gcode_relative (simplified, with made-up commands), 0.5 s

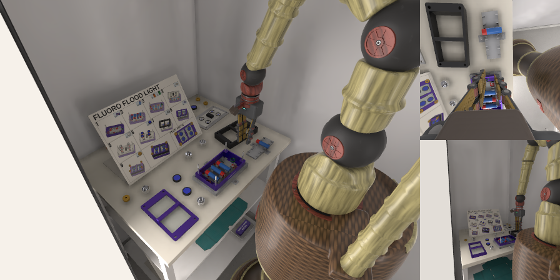R 326 -245 123, 0 1 -100, -92 39 0, 22. Base. Camera 166 514 775, 29 -70 -66, -93 -38 0

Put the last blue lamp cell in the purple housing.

G91 G1 X-37.0 Y-68.3 Z-22.6 A-0.2 B0.0 C-52.0 S22.4
